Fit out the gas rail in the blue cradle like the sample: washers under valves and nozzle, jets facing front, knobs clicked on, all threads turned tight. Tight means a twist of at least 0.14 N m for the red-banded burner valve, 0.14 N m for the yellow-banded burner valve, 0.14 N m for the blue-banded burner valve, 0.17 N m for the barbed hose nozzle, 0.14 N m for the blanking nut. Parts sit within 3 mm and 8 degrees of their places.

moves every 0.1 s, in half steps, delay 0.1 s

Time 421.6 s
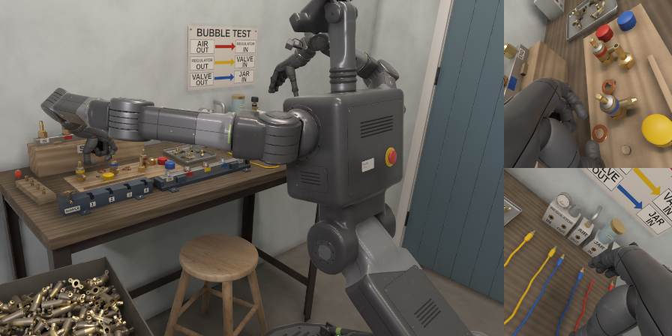C520 R529559610500600500432500573096t515488623i521606624m504606625r487607622l472604602e615542617 L390610543500600501449501414017t517476606i517431607m506457574r490460565l479461559e434557476

hold
L500498497
hold
hold
hold
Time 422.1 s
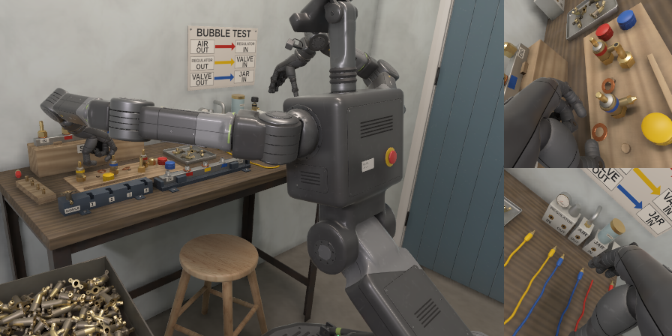C520 R529559610500600500432500573096t515488623i521606624m504606625r487607622l472604602e615542617 L390610543500600501449501414018t517476606i517430607m506457574r490460566l478461560e434557477

L503508500498500501500
L503518500
L503524500
L502522499
L502516499
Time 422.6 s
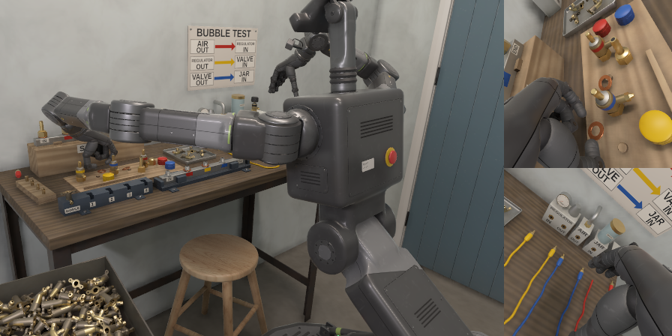C520 R529559610500600500432500573096t515488623i521606624m504606625r487607622l472604602e615542617 L390614543500600500449500414018t517476606i517430607m506456574r490460566l478461560e434559477

L502510499
L502506499
L502504499
hold
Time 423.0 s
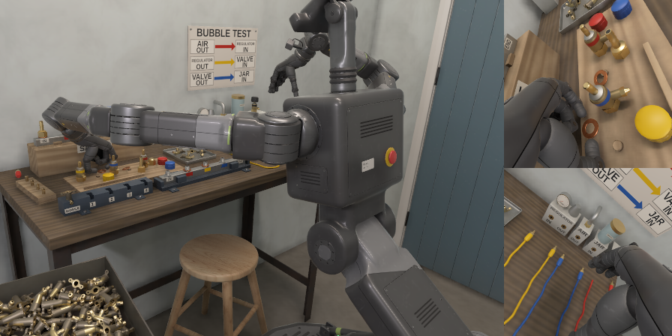C520 R529559610500600500432500573096t515488623i521606624m504606625r487607622l472604602e615542617 L390617543500600500449500414018t517476606i517430607m506457574r490460566l478461560e434560478

hold
Lt500498500i500502500
Lt500495500i500504500
hold
Li501504501
